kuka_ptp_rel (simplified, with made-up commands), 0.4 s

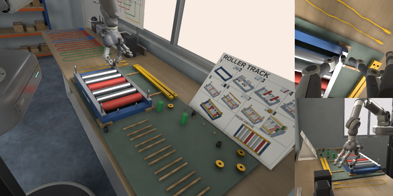R joints -45 64 27 69 -49 61 22, 414 602 915, 3 3 -100, 78 63 5, 27, tips 0 -26 176, 30 119 162, 0 24 178, -30 118 162. Torso joints 871. Base. Camera 341 -391 1363, 24 78 -58, 97 -24 8

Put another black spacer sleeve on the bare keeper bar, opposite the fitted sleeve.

PTP_REL {A1 2.58, A2 -6.33, A3 1.76, A4 5.02, A5 0.77, A6 2.32, A7 -5.66}
GRIP(27.1)
SET_index({index_x 0.0, index_y 2.4, index_z -2.3})
SET_ring({ring_x 0.0, ring_y 2.2, ring_z -1.5})
